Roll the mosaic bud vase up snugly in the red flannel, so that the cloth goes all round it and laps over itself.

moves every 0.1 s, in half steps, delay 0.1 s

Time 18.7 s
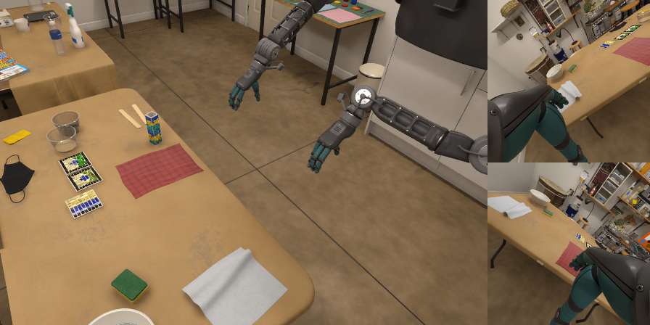C541 R508693561499600499420499440096t515488623i521606624m504606625r487607622e586598627 L571684468500600500580500560096t515512623i521394624m504394625r487393622e664641426

hold
R497486510503498502500 L503492492499500502500
R493464525507498508500 L508480483498500503500
R491442544511496512500e549492519 L513470474496500505500
R491428557514494514500t500501500i500499500m500499500r500499500e576510517 L516464470496500505500
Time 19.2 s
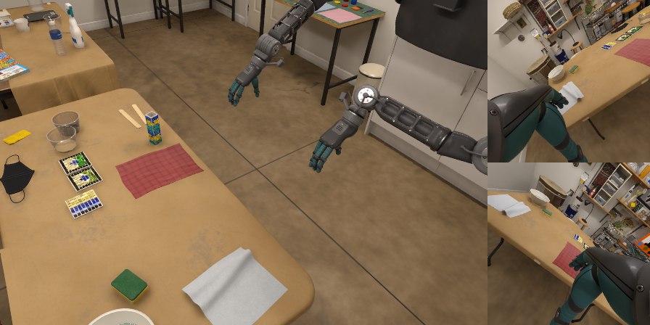C541 R507688565496600503421498439096t515488623i521606624m504606625r487607622e587596628 L572681465498600499580502560096t515512623i521394624m504394625r487393622e665641425

R493424566518492519500t500504501i500498501e591524508 L519460467495500506500
R497426574523490523500t500509502i500495501m500497500r500499500e597530500 L519456464495500506500
R503436577524490524500t500507502i500496501e596536492 L520454459495500506500
R508446573524490524500t500501500i500498500m500499500r500499500e593542482 L521452458495500506500
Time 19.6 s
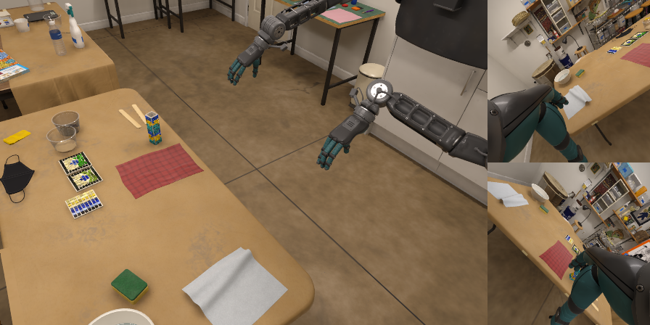C541 R505671582478596517426495433092t515495625i521601625m504604625r487605622e610602630 L576671457493600495580508560096t515512623i521394624m504394625r487393622e670639417

R514454570526490526500m500497500r500496500e588540476 L522452459494500508500
R516462569526490526500t500498499i500499500m500499500r500499500e584534472 L521450458494500508500
R518470568526490526500t500503501i500497501m500499500r500495500e578528470 L521450458494500508500
R520476565526490526500t500511502i500493501m500497500r500494500e575524467 L521450458495500506500
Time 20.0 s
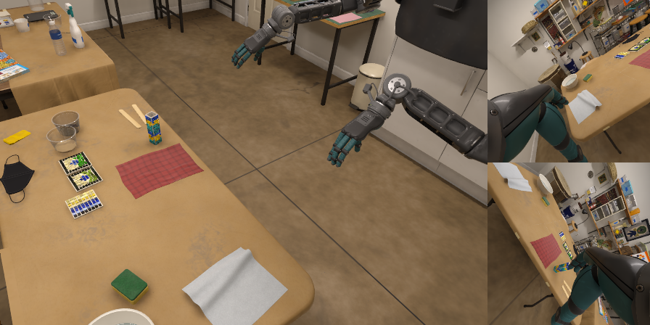C541 R507663596462587530431495428092t515494624i521600625m504602625r488603622e624607626 L580662449488599492579514559096t515512623i521394624m504394625r487393622e675636411

R524480563527490527500t500503500i500497500m500495500r500495500e570520466 L521454458495500506500
R524486563526490526500t500501499i500498499m500495500r500496500e567514467 L520454459495500506500
R526490561526490526500t500499499i500499499m500495500r500497500e560506469 L519456464495500506500
R526490561526490526500t500504500i500497500m500498500r500495500e554494477 L517458465495500506500
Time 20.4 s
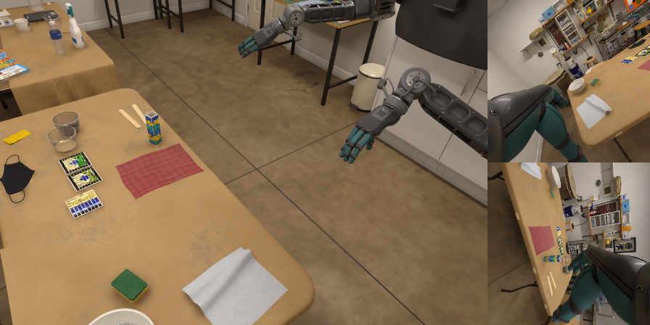C541 R511658609444572541438496422082t515499625i521595625m504597625r488596622e639611619 L584652440483598488579520558096t515512623i521394624m504394625r487393622e680632404

R527492560526490526500t500518501i500490501m500494500e547482486 L516464470493500505500
R525494558524490524500t500506500i500495500m500498500e537470499 L514468473495498506500
R518496545518492519500t501517499i500489500m500493500e523470506 L509478482
R508498522t500492499i500504500m500499500e509484505 L505490491
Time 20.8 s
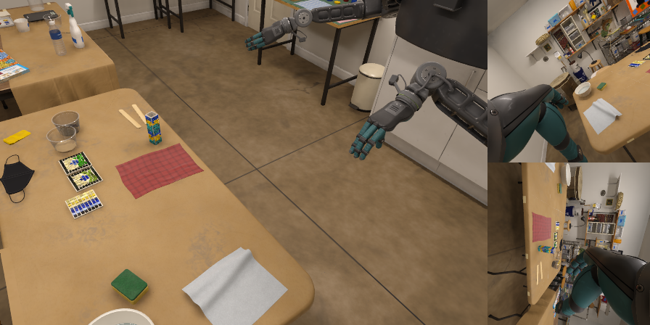C541 R516656622430553548444499417065t515510625i521587626m504592625r488592622e649608617 L587645434479597485577526558096t515512623i521394624m504394625r487393622e685627399

R501498506503500502500e503498500
hold
hold
hold
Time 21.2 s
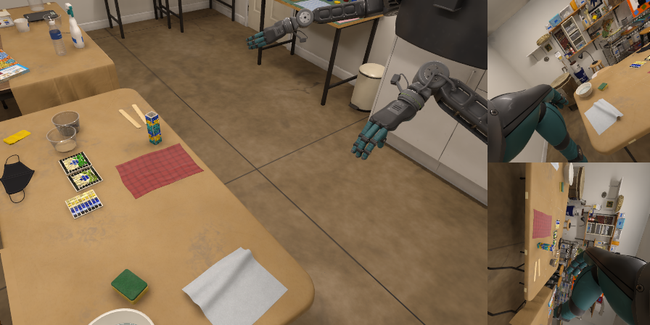C541 R517655623428550548444500417073t515503625i521591626m504591625r488592622e650606617 L587644433479597485577526558096t515512623i521394624m504394625r487393622e686627398

Rt500499500 B502500500
B509500500
B518500500
B528500500
